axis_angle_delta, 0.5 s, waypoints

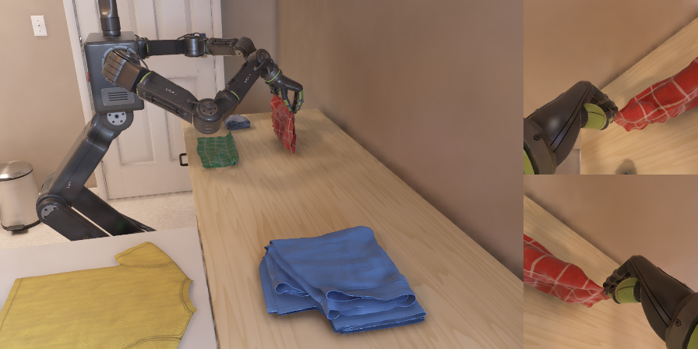R 622 -221 964, 11 -1 -99, 99 -8 11, 0, tips 15 41 125, 22 52 126, 5 49 126, -13 47 122, -28 49 110. L 638 48 964, 10 1 -100, -99 6 -9, 0, tips 16 -48 122, 22 -56 127, 5 -38 120, -13 -47 121, -28 -49 109. Base. Camera 73 -1726 1423, 25 88 -41, 96 -28 -2

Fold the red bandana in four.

right position: 2.7 5.1 0.0; rotation: 0.10 -0.10 0.99 2.9; thumb: 0.5 3.8 -2.1; index: -0.3 -2.1 -1.0; middle: 0.0 -1.2 -0.7; ring: 0.0 0.0 0.0; little: 0.0 0.1 0.0
left position: 1.5 5.3 0.0; rotation: 0.00 0.01 1.00 2.4; thumb: 0.4 -2.7 -1.7; index: -0.3 2.6 -1.2; middle: 0.0 0.1 -0.1; ring: 0.0 0.0 0.0; little: 0.0 0.0 0.0
base: -1.8 -2.2 -2.5
